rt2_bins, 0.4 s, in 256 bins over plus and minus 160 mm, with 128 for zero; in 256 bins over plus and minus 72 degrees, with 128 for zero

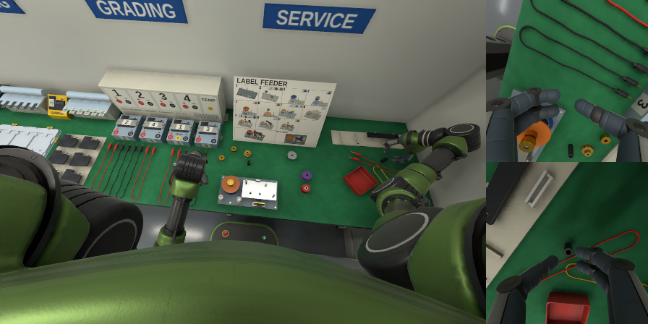R 527 -631 62, 0 1 -100, -67 -74 0, 24, tips 0 -21 145, 12 20 147, -12 20 147. L 344 200 85, 0 0 -100, 94 35 0, 18, tips 0 18 130, 12 -17 130, -12 -17 131. Base. Camera 93 3 785, 42 4 -91, 10 -100 0

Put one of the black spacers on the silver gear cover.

0 128 127 127 128 128 128 207 128 128 128 128 128 128 128 128 128 128 129 128 128 128 128 219 128 128 128 128 128 128 128 128 128 128 128 128
